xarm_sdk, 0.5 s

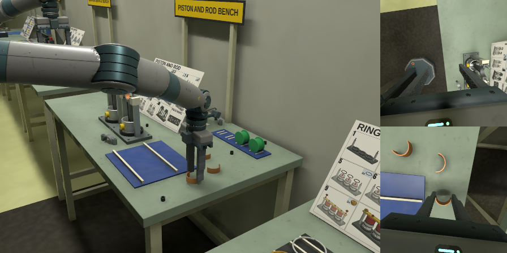R 732 -368 34, 0 0 -100, -7 -100 0, 51. L 501 379 329, 0 0 -100, 100 3 0, 100. Base. Camera 170 -1161 604, 52 76 -38, 83 -56 1
right.set_servo_cartesian([731.9, -367.7, 34.1, -179.8, 0.1, -3.8])
right.set_gripper_position(338)
left.set_servo_cartesian([501.1, 378.9, 328.6, -179.9, 0.1, 91.6])
left.set_gripper_position(662)
base.move(0.0, 0.0, 0.0)

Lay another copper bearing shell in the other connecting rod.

right.set_servo_cartesian([731.5, -368.0, 81.6, -179.8, 0.2, -3.8])
right.set_gripper_position(272)
left.set_servo_cartesian([500.7, 378.9, 328.9, -179.8, 0.2, 91.6])
base.move(-0.2, 0.0, 0.0)
